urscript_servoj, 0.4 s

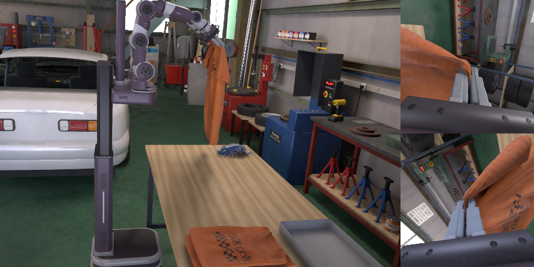R joints -7 -11 10 102 2 28 -76, 503 -133 1576, 77 10 -63, -64 20 -74, 7. L joints 6 0 6 96 -1 24 -102, 559 239 1574, 80 8 -60, 60 -17 78, 7. Torso joints 995. Base. Camera -106 -2235 1654, 23 93 -27, 97 -22 7
servoj([-0.1172, -0.1978, 0.1733, 1.7830, 0.0287, 0.4940, -1.3185]) # right
rq_move(236) # right
servoj([0.0966, -0.0060, 0.1059, 1.6834, -0.0169, 0.4271, -1.7842]) # left
rq_move(236) # left
set_torso([0.995])
set_base([0.000, 0.000, 0.0000])

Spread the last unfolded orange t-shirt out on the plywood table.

servoj([-0.2009, -0.1996, 0.1642, 1.7684, 0.0779, 0.4979, -1.1644]) # right
rq_move(244) # right
servoj([0.1483, 0.1081, 0.0930, 1.5576, -0.0454, 0.3910, -1.9252]) # left
rq_move(242) # left
